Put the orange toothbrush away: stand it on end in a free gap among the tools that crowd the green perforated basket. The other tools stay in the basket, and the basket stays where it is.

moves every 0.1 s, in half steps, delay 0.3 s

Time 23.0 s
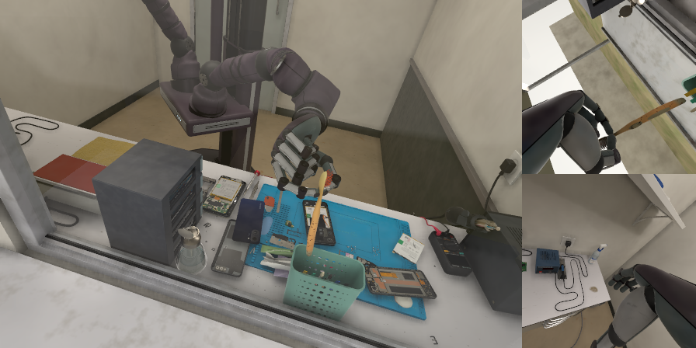C537 R339546511500600500413500450114t515476637i521609641m504609641r487610636l472611618e376530607 L532571332539517409592494538000t517468622i517453623m507463565r491464558l477464552e516569481

hold
hold
hold
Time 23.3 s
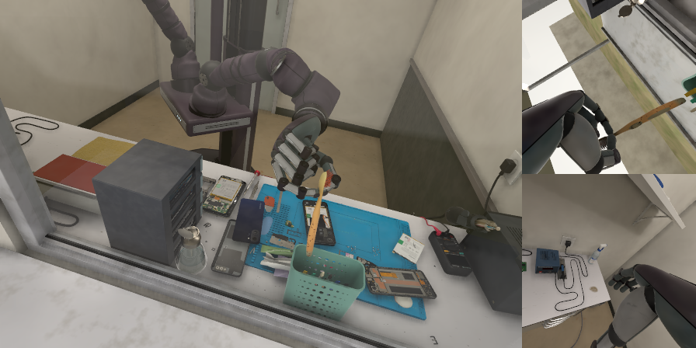C537 R339546511500600500413500450114t515476637i521609641m504609641r487610636l472611618e376530607 L532571332539517409592494538000t517468622i517453623m507463565r491464558l477464552e516569481

L503496504
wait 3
L498510504508498502500
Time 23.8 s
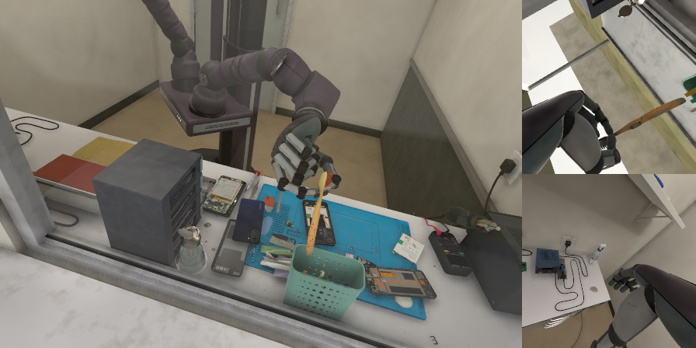C537 R339546511500600500413500450114t515476637i521609641m504609641r487610636l472611618e376530607 L532571332539517409592494538000t517468622i517453623m507463565r491464558l477464552e516569481

L497526505517496506500
L498546499522494509500
L505562494522492509500
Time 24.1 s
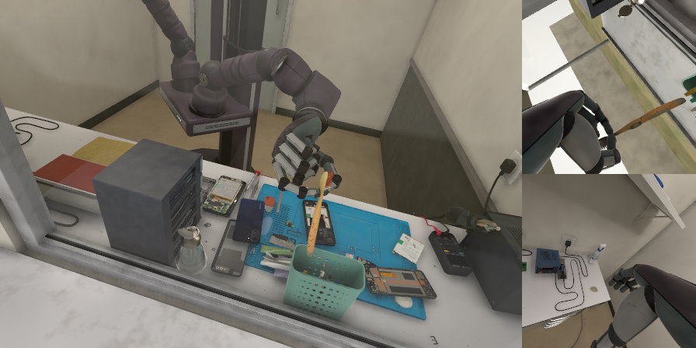C537 R339546511500600500413500450114t515476637i521609641m504609641r487610636l472611618e376530607 L532571332539517409592494538000t517468622i517453623m507463565r491464558l477464552e516569481

L505580494517494506500
L505592498e507520495
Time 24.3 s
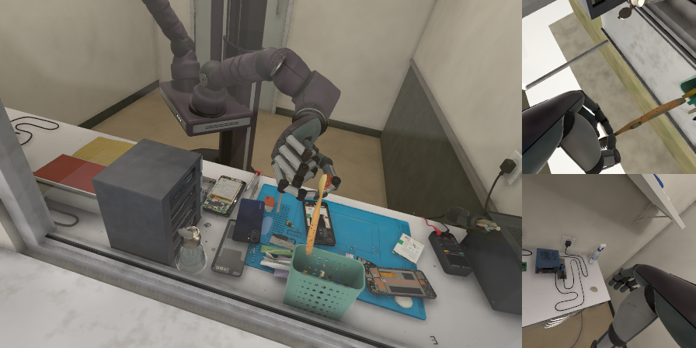C537 R339546511500600500413500450114t515476637i521609641m504609641r487610636l472611618e376530607 L532573332539521410592493539000t517468622i517453623m507463565r491464558l477464552e515568480

L502596505
L503596508
